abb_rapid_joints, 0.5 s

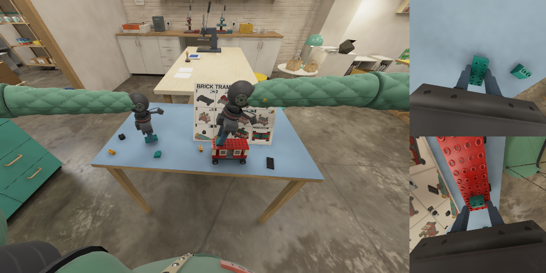R joints 99 40 -99 127 -85 70 -10, 572 -12 129, -2 24 -97, -99 -12 0, 40. L joints 108 65 -121 122 88 -74 -6, 635 352 33, 0 0 -100, -87 -49 0, 30. Torso joints 558. Base. Head 6 43. Camera 144 11 541, 72 8 -69, 11 -99 0
T_ROB_R: MoveAbsJ [98.8,39.5,-98.5,127.5,-84.7,69.6,-10.1], vmax, fine, tool0;
T_ROB_R: g_MoveTo 40.5;
T_ROB_L: MoveAbsJ [107.9,65.2,-120.9,121.8,88.2,-73.7,-5.7], vmax, fine, tool0;
T_ROB_L: g_MoveTo 30.4;
Set_torso [557.8];
Set_base [0.0,0.0,0.0];
Set_head [6.1,43.1];

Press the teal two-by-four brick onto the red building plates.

T_ROB_R: MoveAbsJ [103.4,42.0,-97.0,125.9,-78.7,74.8,-14.4], vmax, fine, tool0;
T_ROB_R: g_MoveTo 45.5;
T_ROB_L: MoveAbsJ [114.3,64.3,-117.8,123.1,95.4,-79.7,-6.1], vmax, fine, tool0;
T_ROB_L: g_MoveTo 20.1;
Set_base [0.0,0.1,0.0];
